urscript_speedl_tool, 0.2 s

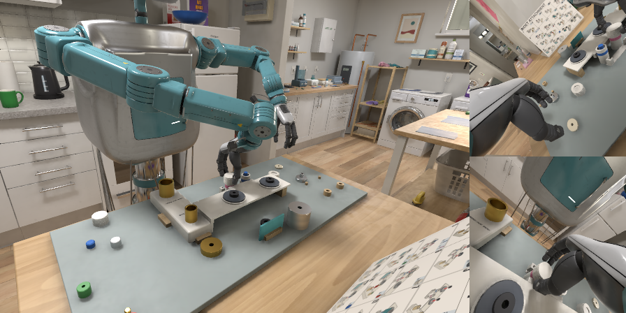R 2 348 678, -2 100 2, -55 -3 84, 42, tips 15 18 125, 24 75 126, 7 75 126. L 193 314 908, 1 100 -2, -51 2 86, 52, tips 15 -13 124, 24 -80 125, 6 -80 126. Base. Camera 436, 2 39 92, 100 -5 0

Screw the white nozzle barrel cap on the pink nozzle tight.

speedl(in_tool([0.000, 0.000, 0.000, 0.00, 0.00, 0.00]), a=5) # right
rq_move(170) # right
set_thumb([0.004, 0.033, 0.000]) # right
set_index([-0.001, -0.033, 0.000]) # right
set_middle([0.000, -0.029, 0.000]) # right
speedl(in_tool([0.000, 0.000, 0.000, 0.00, 0.00, 0.00]), a=5) # left
rq_move(116) # left
set_thumb([0.000, 0.000, 0.000]) # left
set_index([0.000, 0.000, 0.000]) # left
set_middle([0.000, 0.000, 0.000]) # left
set_base([0.000, 0.000, 0.00])
